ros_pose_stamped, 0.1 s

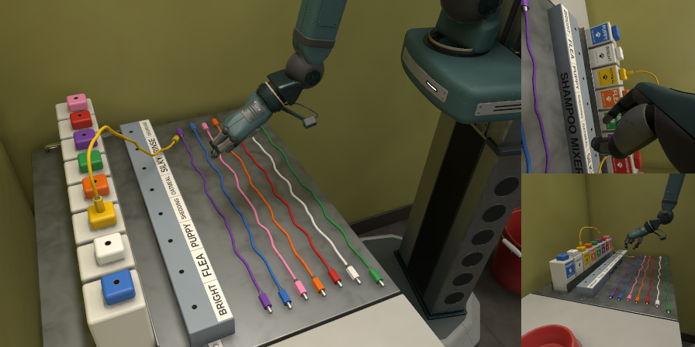R 585 94 156, 46 -30 -83, 73 66 17, 15, tips 16 26 124, 16 68 125, 6 44 74. Base. Camera 636 862 726, -13 -76 -64, -99 16 1
pose: {position: {x: 0.5845, y: 0.0945, z: 0.1557}, orientation: {x: 0.408, y: 0.867, z: -0.039, w: 0.285}}
gripper: {position: 0.0145}
thumb: {thumb_x: 0.0155, thumb_y: 0.0262, thumb_z: 0.1241}
index: {index_x: 0.0156, index_y: 0.0677, index_z: 0.1252}
middle: {middle_x: 0.0062, middle_y: 0.0439, middle_z: 0.0743}
base: {forward: 0.0000, left: 0.0000, turn_left: 0.000}

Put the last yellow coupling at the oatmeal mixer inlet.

pose: {position: {x: 0.5795, y: 0.0744, z: 0.1588}, orientation: {x: 0.472, y: 0.850, z: -0.026, w: 0.232}}
gripper: {position: 0.0147}
thumb: {thumb_x: 0.0153, thumb_y: 0.0256, thumb_z: 0.1240}
index: {index_x: 0.0155, index_y: 0.0674, index_z: 0.1251}
middle: {middle_x: 0.0062, middle_y: 0.0440, middle_z: 0.0746}
